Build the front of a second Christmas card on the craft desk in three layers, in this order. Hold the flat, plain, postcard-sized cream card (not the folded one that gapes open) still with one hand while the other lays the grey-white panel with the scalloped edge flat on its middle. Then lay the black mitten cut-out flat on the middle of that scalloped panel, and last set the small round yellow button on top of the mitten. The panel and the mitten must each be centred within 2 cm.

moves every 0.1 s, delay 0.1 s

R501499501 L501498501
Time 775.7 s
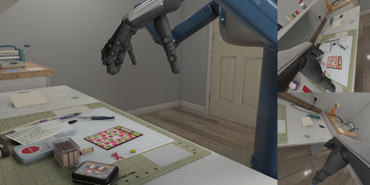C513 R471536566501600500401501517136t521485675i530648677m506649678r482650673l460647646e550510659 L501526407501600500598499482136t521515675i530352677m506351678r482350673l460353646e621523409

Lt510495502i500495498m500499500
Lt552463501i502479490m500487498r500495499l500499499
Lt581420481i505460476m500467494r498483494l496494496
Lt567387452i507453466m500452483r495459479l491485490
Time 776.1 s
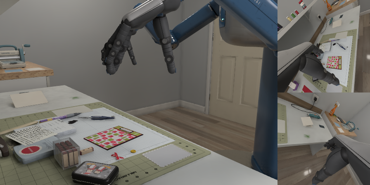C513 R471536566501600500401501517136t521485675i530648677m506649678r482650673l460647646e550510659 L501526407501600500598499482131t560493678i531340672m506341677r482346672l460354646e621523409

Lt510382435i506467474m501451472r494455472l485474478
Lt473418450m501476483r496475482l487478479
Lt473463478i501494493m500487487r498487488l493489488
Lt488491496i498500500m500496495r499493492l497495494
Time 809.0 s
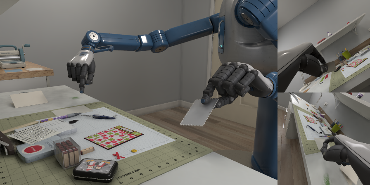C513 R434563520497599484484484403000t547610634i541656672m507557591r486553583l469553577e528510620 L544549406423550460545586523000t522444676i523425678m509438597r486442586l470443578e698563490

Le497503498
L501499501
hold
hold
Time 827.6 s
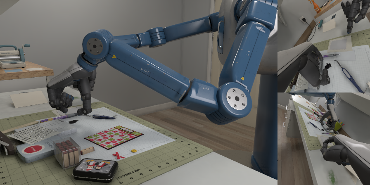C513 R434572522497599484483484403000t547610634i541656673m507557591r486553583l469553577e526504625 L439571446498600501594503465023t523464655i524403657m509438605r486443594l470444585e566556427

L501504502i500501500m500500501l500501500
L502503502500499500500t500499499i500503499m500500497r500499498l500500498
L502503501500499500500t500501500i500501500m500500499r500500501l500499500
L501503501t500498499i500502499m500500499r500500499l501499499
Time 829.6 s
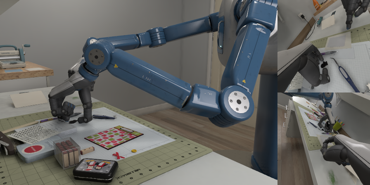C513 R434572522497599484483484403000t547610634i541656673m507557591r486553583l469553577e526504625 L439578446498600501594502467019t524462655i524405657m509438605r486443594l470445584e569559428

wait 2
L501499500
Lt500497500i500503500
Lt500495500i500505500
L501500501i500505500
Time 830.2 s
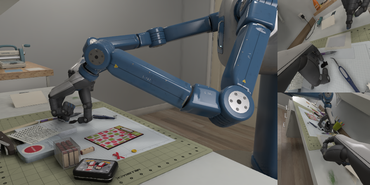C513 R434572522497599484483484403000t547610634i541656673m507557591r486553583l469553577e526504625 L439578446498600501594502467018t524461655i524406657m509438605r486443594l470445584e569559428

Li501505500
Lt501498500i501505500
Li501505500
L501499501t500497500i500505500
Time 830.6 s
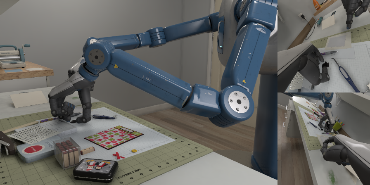C513 R434572522497599484483484403000t547610634i541656673m507557591r486553583l469553577e526504625 L439578446498600501594502467011t524457655i525411657m509438605r486443594l470445584e569559428

Lt500497500i500505500
Lt500496500i500505500
Lt500496500i501505500
Lt500496500i501505500
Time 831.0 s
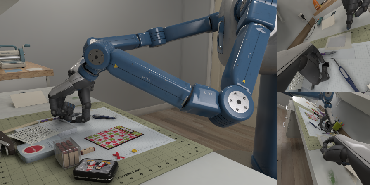C513 R434572522497599484483484403000t547610634i541656673m507557591r486553583l469553577e526504625 L439578447498600501594502467005t524453655i525416657m509438605r486443594l470445584e569559429

Lt500496500i500501500
Lt500495499
Lt500495499i500501499
Lt500495499
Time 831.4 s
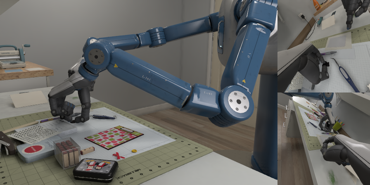C513 R435572522497599484483484403000t547610634i541656673m507557591r486553583l469553577e526504625 L439578446498600501594502467002t524451656i525416658m509438605r486443594l470445584e569559429

L501499500t500494499
hold
Li500502499
hold
Lt500494499
L501499501
Lt500494498
L500499501t500494498
hold
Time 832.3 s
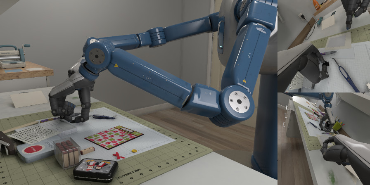C513 R434572522497599484483484403000t547610634i541656673m507557591r486553583l469553577e526504625 L439578446498600501594502467001t524448657i525414658m509438605r486443594l470445584e569559428

hold
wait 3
Lt500498498
Lt501496497i501505498m500500498r500500498l500500499
Li501505497m500501495r500500496l500500496
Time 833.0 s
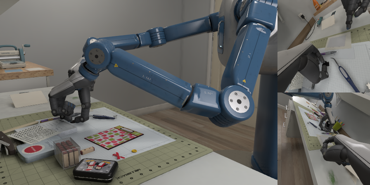C513 R434572522497599484483484403000t547610634i541656673m507557591r486553583l469553577e526504625 L439578446498600501594502467001t524449656i525415658m509438605r486443594l470445584e569559428

Lr500500496
L501498501m500500495r500500496l501499496
Lm500500496r500499496l501499497
hold
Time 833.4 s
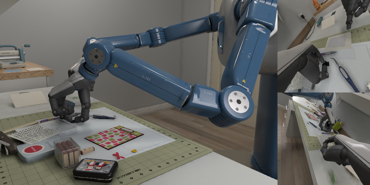C513 R434572522497599484483484403000t547610634i541656673m507557591r486553583l469553577e526504625 L439578447498600501594502467001t525449656i525415657m509439599r486443588l470444580e569559428

Lm500499497r499499498l500499498
L501496500
R502498500 L501493500
R501498499 L501489501
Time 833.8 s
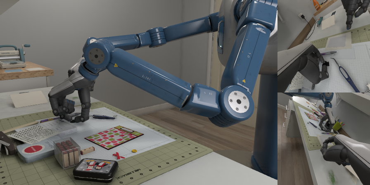C513 R434572522497599484483484403000t547610634i541656673m507557591r486553583l469553577e526504625 L439578446498600501594502467002t525449656i525415657m509438595r486442586l469443577e569559428

R501498497 L501484501
R501498496500501500500 L500480504r500499499
R501498494 L498477511500499500500
R500497493500501501500 L495479521
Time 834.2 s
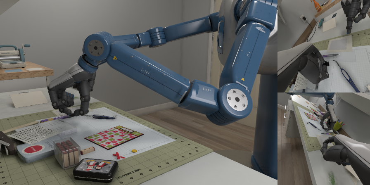C513 R434572520498599484482484403000t547610634i541656673m507557591r486553583l469553577e526504624 L439571447498600501594502467002t525449656i525415657m509438595r486442585l469443577e567557427

R500497491500501501500 L490484532
R500497491500502500500 L487491540
R500498489 L486496544
R500499490500501501500 L486499542
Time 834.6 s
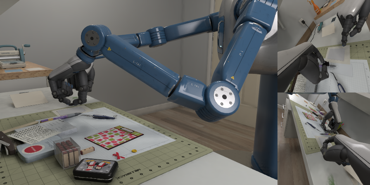C513 R433571516498599484480484403000t547610634i541656673m507557591r486553583l469553577e526503620 L434566462499600501595502468002t525449656i525415657m509438595r486441585l469443577e559556432

R501501492500501501500 L487502539500500501500
R501503495 L490506533
R502504497500501500500 L493511524e493508519
R502505500 L496514514
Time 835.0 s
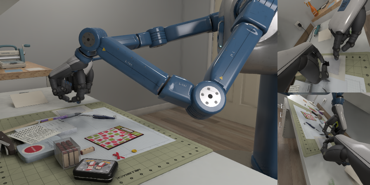C513 R433573512497599484479484403000t547610634i541656673m507557591r486553584l469553577e526504615 L429568477498600500595502468002t525449656i525415657m509438595r486441585l469443577e553557441

R502504501 L499514507
L501510502
R502499501
hold
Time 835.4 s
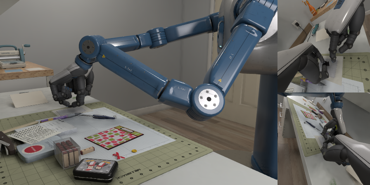C513 R433574512497599485479484404000t547610634i541656673m507557591r486553583l469553577e526505615 L428574479498600500595502468002t525449656i525415657m509438595r486441585l469443577e553560444

L501498501
hold
R501499501
R502501501500500501500
R502503501
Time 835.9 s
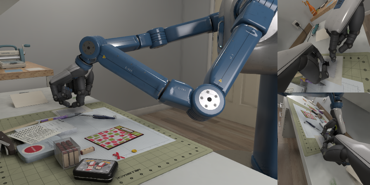C513 R433575512497599485479484404000t547610634i541656673m507557591r486553583l469553577e526505615 L428574480498600501595502468002t525449656i525415657m509438595r486441585l469443577e554560444

R502503501
R501503501
R502503501
R502503501
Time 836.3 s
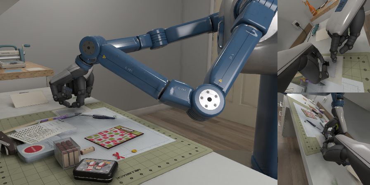C513 R433577512497599485479484404000t547610634i541657672m507557591r486553584l469553577e527506614 L428574479498600501595502468002t525449656i525415657m509438595r486441585l469443577e554560444

R502498501
hold
Ri499499500
hold
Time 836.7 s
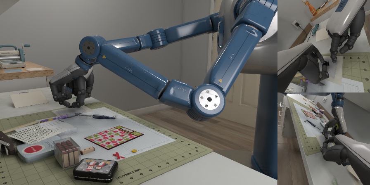C513 R433577512496599484479484404000t547610634i541657672m507557591r486553584l469553577e527507615 L428574480498600501595502468002t525449656i525415657m509438595r486441585l469443577e554560444

Ri499499500
hold
Ri500498500
hold
R502499501
R502500501i500498501
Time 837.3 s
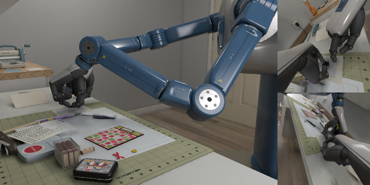C513 R433577512496599484479484404000t547610634i540656672m507557591r486553583l469553577e527506614 L428574479498600501595502468002t525449656i525415657m509438595r486441585l469443577e554560444

hold
R502500501
hold
Ri500499501
hold
Ri501499501
L501499500
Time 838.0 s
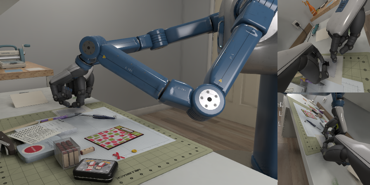C513 R433577512496599484479483404000t547610634i541656672m507557591r486553583l469553577e527507615 L428574480498600501595502468002t525449656i525415657m509438595r486441585l469443577e554560444

L500501499
R502501501 L500503498
Ri500499500 L500504497
R502500501 L500504498
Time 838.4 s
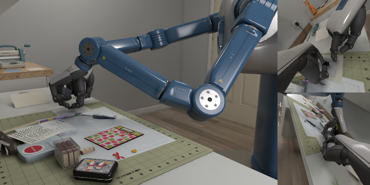C513 R433577512496599484479483404000t547610634i541656673m507557591r486553583l469553577e527507615 L428575479498600501595502468002t525449656i525415657m509438595r486441585l469443577e554560444

L500503499
L501503500
L501503500
L501504501
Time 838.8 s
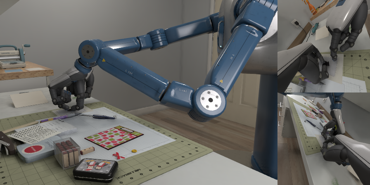C513 R433577512496599484479483404000t547610634i541656672m507557591r486553583l469553577e527507615 L427577478498600501595502468002t525449656i525415657m509438595r486441585l469443577e554561444

L501504501
L501498501
R502501500
hold
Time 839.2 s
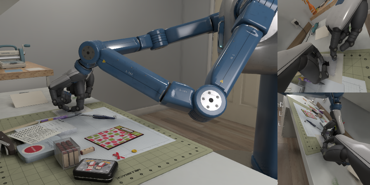C513 R433577512496599484479483404000t547610634i541656672m507557591r486553584l469553577e527507614 L427578478498600501595502468001t525449656i525415657m509438595r486441585l469443577e555561444

Ri499498501
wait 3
Ri500499500 L501498500
Lt500498498i500502498m500500502r500500502l501501502
R502500501 Lt500504499i500499499m500499505r500500504l500501502
Lt500507500i500496499m500499506r500500505l500501502
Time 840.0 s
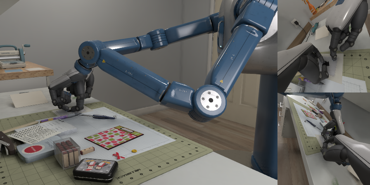C513 R433577512496599483479483404000t547610634i541656672m507557591r486553583l469553577e527507614 L427578478498600501595502468002t524449655i525415657m509438597r486442586l470443578e555561444

Lt500508500m500498505r500499505l500500502
Ri500498501 Lt500506500m500500503r500500503l501500502
Lm500500502r500501502l501500502
Lm500501502r500501502l500500502
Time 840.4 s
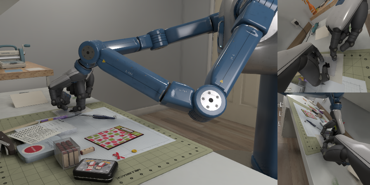C513 R433577512496599484479483404000t547610634i541657672m507557591r486553583l469553577e527507614 L427578478498600501595502468013t524458655i525411656m509437603r486441592l469444581e555561444

Lr500501502l500500503
Lm500501502
Lt500499499
L500498501l501501501
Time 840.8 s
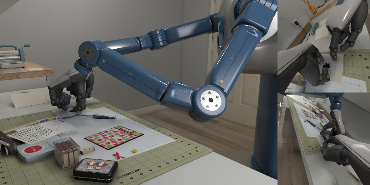C513 R433577512496599484479483404000t547610634i541656672m507557591r486553583l469553577e527507614 L427578478498600501595502468013t524458655i525410656m509438605r486443594l469444584e555561444

Ri500497501 L501495501
L501492500t500499500
L501489500t500498500
L501489501
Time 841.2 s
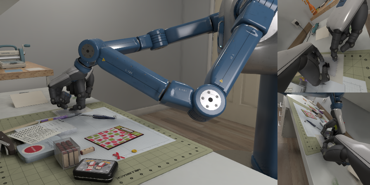C513 R433577512496599484479483404000t547610634i541656672m507557591r486553583l469553577e527507614 L427576478498600501595502468012t524457654i525410656m509438605r486443594l470445585e554560444

L501493501
Lt500499501
Lt500500501
hold
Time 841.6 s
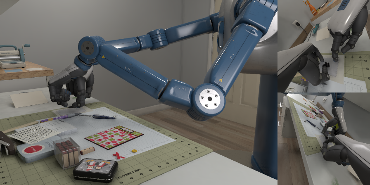C513 R433577512496599484479483404000t547610634i541656672m507557591r486553583l469553577e527507614 L427574478498600501595502468010t525456655i525410656m509438605r486443594l470445585e553559444

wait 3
Ri499498502
hold
hold
Ri500499500 Lt500501500
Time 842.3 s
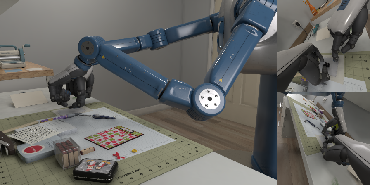C513 R433577512496599484479483404000t547610634i541656673m507557591r486553583l469553577e527507615 L427574478498600501595502468010t525456655i525410656m509438605r486443594l470445585e553559444

hold
Ri500500499
R502500501i500499500
Ri500497501
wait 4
Ri499497501 Lt500500499
hold
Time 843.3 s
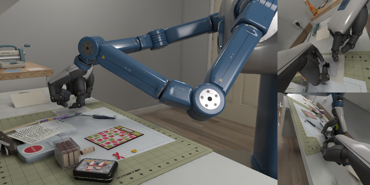C513 R433577512496599484479483404000t547610634i541656672m507557591r486553583l469553577e527507615 L427574478498600501595502468011t524457655i525410656m509438605r486443594l470445585e553559444

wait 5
Ri500497501
Lt500499500
Lt500499501
hold
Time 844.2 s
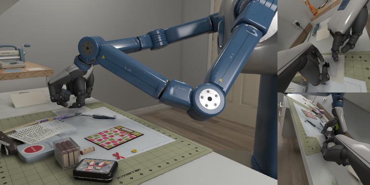C513 R433577512496599484479483404000t547610634i541656672m507557591r486553583l469553577e527507614 L427574478498600501595502468011t524456654i525410656m509438605r486443594l470445585e553559444

Ri500498501
hold
Lt499501500
Ri500497501
hold
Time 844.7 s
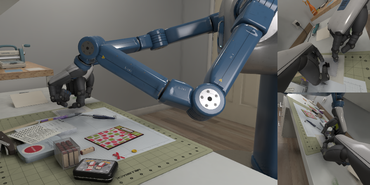C513 R433577512496599484479483404000t547610634i541656672m507557591r486553583l469553577e527507615 L427574478498600501595502468010t524456655i525410656m509438605r486443594l470445585e553559444

hold
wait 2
Lt501500499
hold
Lt501500500
